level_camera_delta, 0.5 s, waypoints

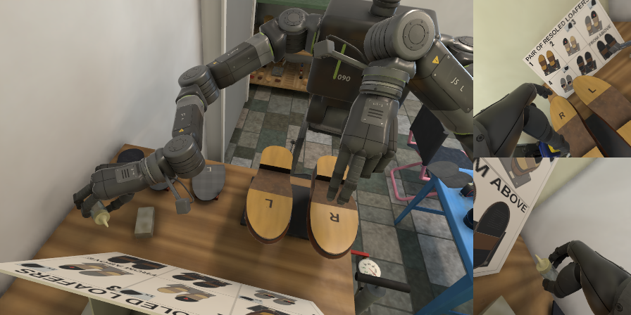R -277 501 343, -61 79 -3, -71 -56 -43, 27, tips 14 24 124, 24 65 126, 6 67 125, -10 43 56, -22 42 51. L 197 347 328, 0 100 0, 36 0 93, 96, tips 15 12 123, 23 -106 124, 6 -106 125, -10 -40 66, -21 -39 60. Base. Camera 578, 3 70 71, 100 -4 0

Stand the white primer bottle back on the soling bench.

R472503473444518471484t501513497i499493498m500494498r501499500l501499501 L500500500500500500500t500500500i500500500m500500500r500500500l500500501 B500500500
